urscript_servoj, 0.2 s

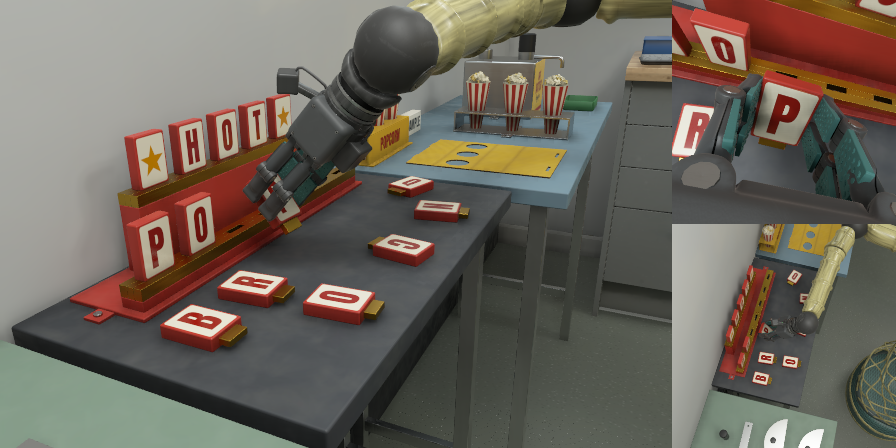R joints 90 5 83 98 46 81 92, 754 272 97, 67 11 -74, 14 -99 -2, 49. Torso joints 603. Camera 254 782 320, 59 -73 -35, -78 -62 -2
servoj([1.5680, 0.0882, 1.4533, 1.7160, 0.8033, 1.4159, 1.5971])
rq_move(144)
set_torso([0.603])

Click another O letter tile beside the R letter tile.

servoj([1.5711, 0.0872, 1.4006, 1.7297, 0.6224, 1.3903, 1.6709])
rq_move(166)
